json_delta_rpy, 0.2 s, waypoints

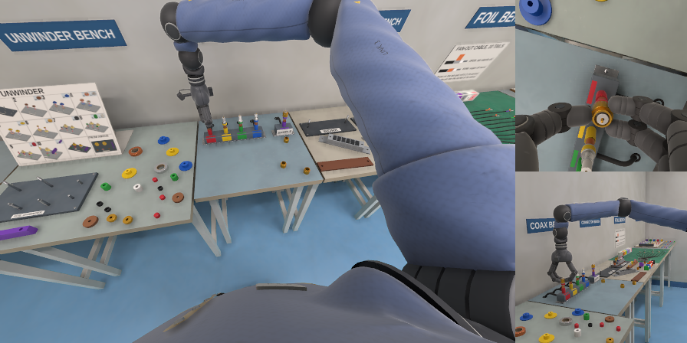R 836 85 104, 0 1 -100, 98 20 0, 15, tips 0 -21 158, 15 17 159, -15 16 159. Base. Camera 133 -17 563, 63 -12 -77, -18 -98 0

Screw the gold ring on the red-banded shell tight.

{"arm": {"position": {"x": -0.5, "y": 1.4, "z": 0.7}, "rotation": {"roll": 0.0, "pitch": 0.2, "yaw": 0.0}, "grip": 0.00, "thumb": {"thumb_x": 0.0, "thumb_y": 4.0, "thumb_z": -2.0}, "index": {"index_x": 0.0, "index_y": -3.0, "index_z": -1.0}, "middle": {"middle_x": 0.0, "middle_y": -1.0, "middle_z": 0.0}}}
